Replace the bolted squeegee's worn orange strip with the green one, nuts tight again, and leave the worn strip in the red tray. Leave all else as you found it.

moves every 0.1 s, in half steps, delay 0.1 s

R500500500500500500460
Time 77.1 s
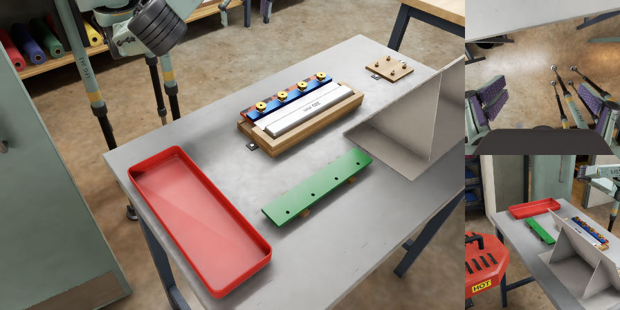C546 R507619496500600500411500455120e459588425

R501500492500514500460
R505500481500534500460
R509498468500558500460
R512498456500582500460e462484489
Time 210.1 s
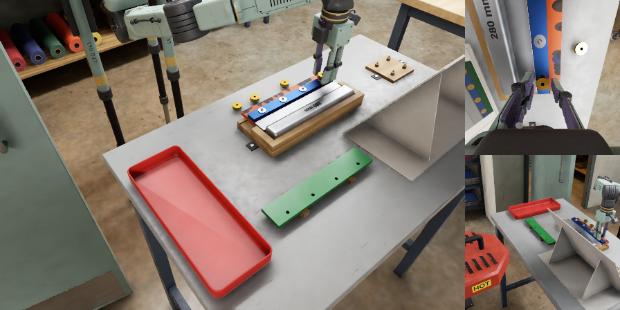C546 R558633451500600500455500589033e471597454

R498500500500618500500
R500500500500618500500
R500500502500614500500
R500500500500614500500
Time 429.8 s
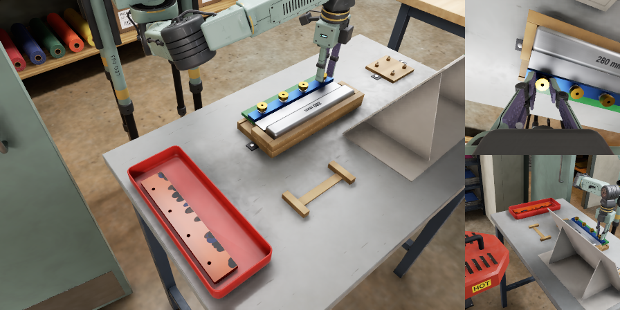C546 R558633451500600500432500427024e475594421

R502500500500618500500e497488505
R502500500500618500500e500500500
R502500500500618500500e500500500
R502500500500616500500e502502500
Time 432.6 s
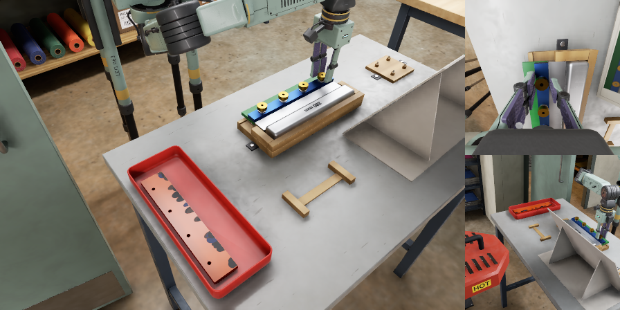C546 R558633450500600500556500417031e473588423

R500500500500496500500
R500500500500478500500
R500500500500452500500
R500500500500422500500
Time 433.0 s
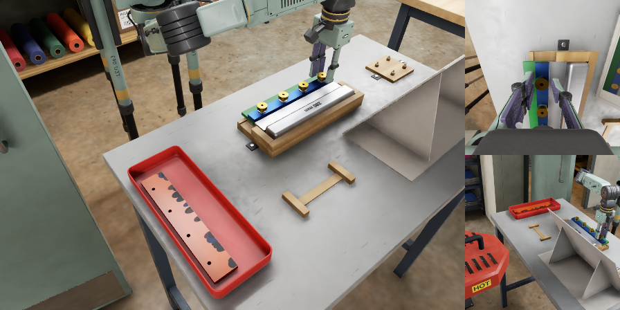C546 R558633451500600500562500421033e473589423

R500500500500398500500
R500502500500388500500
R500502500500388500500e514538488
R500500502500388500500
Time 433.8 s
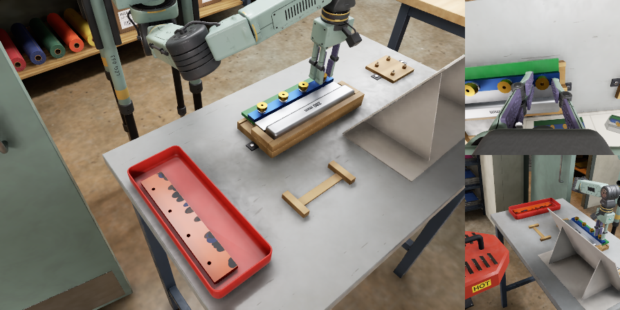C546 R558633451500600500579500561033e477599420

R500500500500388500500e496496501
R500500500498388500500
R500500500500388500500e498498500
R500502500500388500500
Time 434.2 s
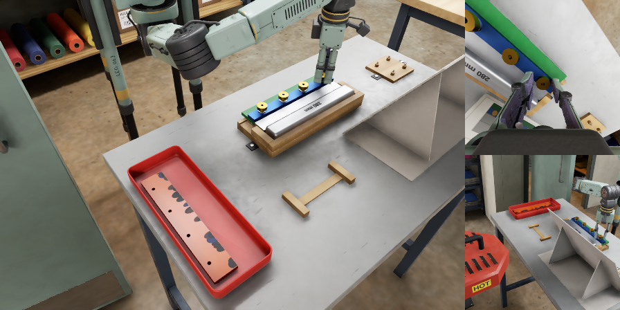C546 R558633451500600500508500600033e478600420

R500500500500390500500e498496500
R500500500500386500500e496494501
R500498500500396500500
R500500500500434500500
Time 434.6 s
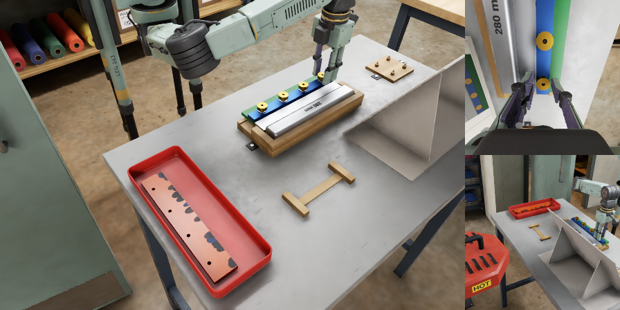C546 R558633451500600500430500571033e477599420

hold
hold
hold
R500500500500500500482
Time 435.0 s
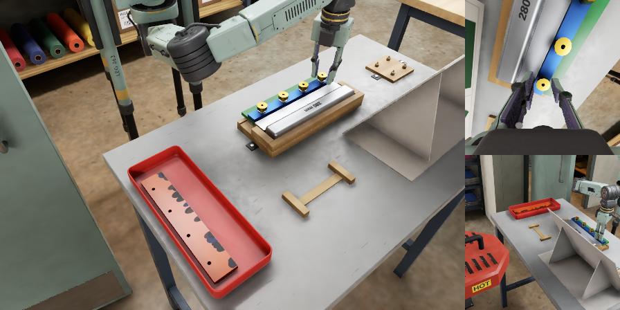C546 R558634451500600500412500548033e478601419

hold
hold
hold
hold
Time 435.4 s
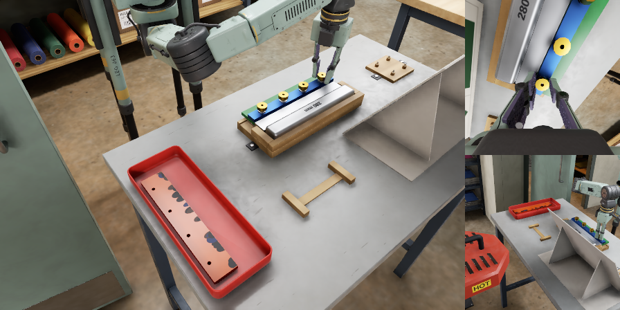C546 R557634451500600500412500548024e478601419

hold
hold
hold
R502498500500514498500
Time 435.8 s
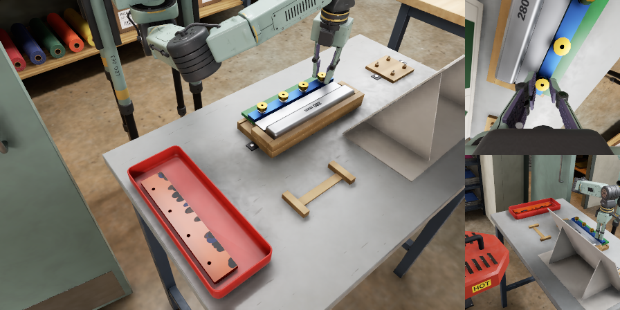C546 R557634451500600500412500548024e478601419

R502498500500536498500
R502498500500562498500
R502500500500588500500
R502500500500606500500
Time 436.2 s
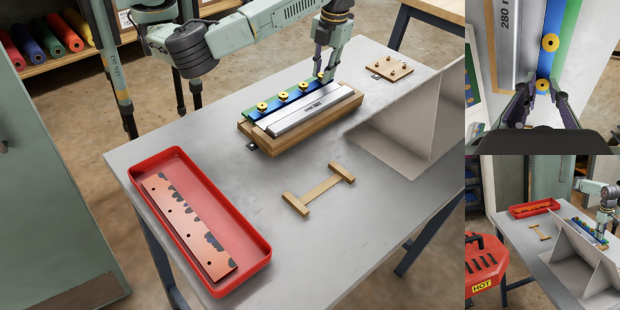C546 R557634451500600500433500574024e477599420

R502500498500612500500
R502500498500612500500
R502500498500612500500
R502500498500612500500e499490504
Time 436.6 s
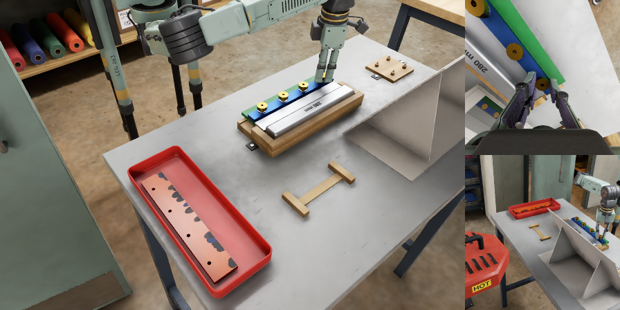C546 R557634451500600500510500600024e474592422

R502500498500612500500e500500500
R502500498500612500500e504506497
R502500498500614500500e500498500
R502500498500588500500e500500500
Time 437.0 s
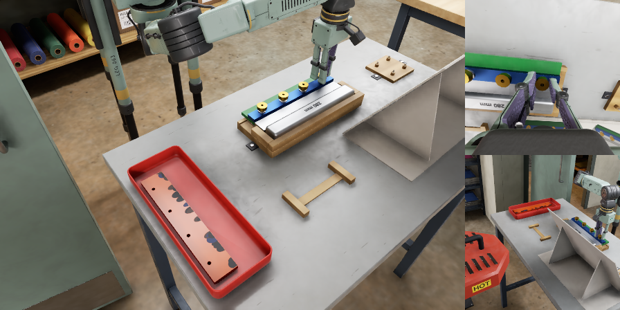C546 R558634451500600500580500561024e474591422

R502500498498544500500
hold
hold
R500500500500502500526
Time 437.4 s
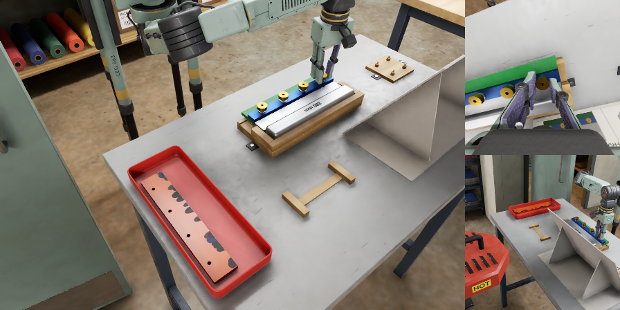C546 R558634451500600500594500535024e474591422

hold
hold
hold
hold
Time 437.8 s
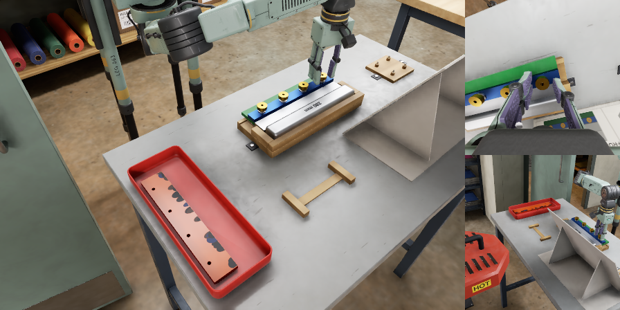C546 R558634451500600500594500534043e474591422

hold
R500496500
R500480500
R500462502
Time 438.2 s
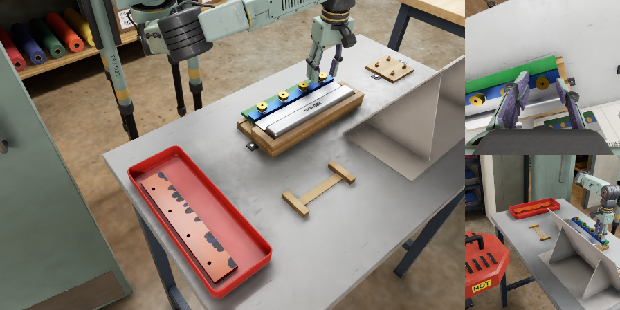C546 R558633451500600500594500534050e474590422

R495446509
R488436516
R479432525
R474436532e494476513
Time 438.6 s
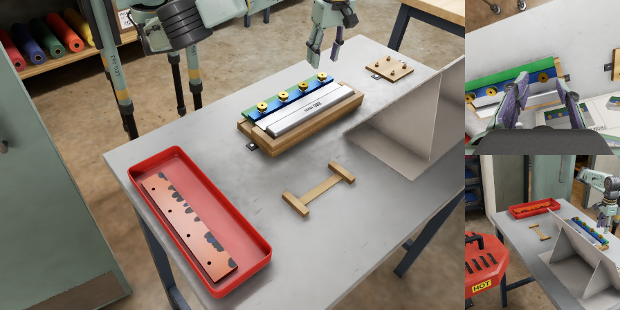C546 R556620453500600500594500534050e474586425

R478454530e501494506
R485472520e508508499
R493486509e508510497
hold
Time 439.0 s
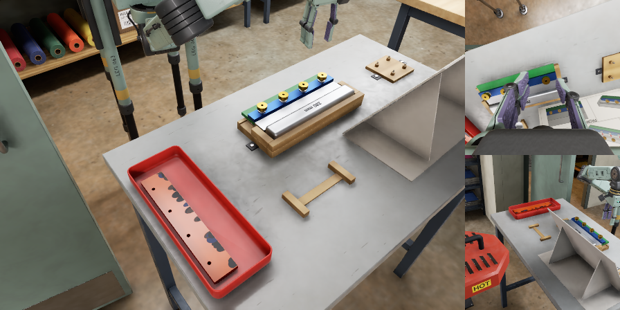C546 R552611459500600500594500534050e474583427

R500500500
hold
hold
hold
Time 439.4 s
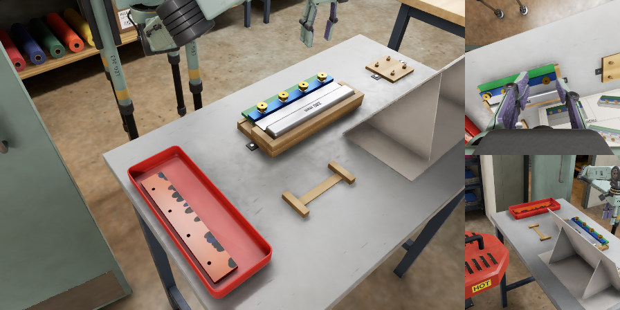C546 R552611459500600500594500534050e474584427

hold
hold
hold
hold
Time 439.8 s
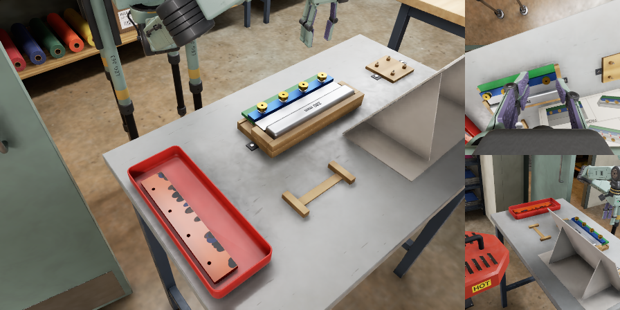C546 R552611459500600500594500534050e474584427

done
